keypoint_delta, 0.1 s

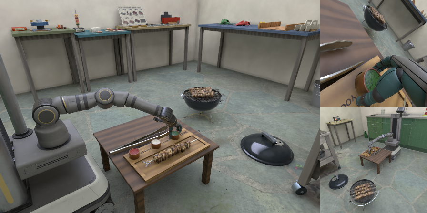R 80 679 992, 0 100 0, 63 0 78, 68, tips 13 -1 105, 17 79 105, 3 79 105. Base. Camera 1019, 0 44 90, 100 1 0

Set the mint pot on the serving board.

R500488500497500497503500504t500500500i500500500m500500500 B500500500
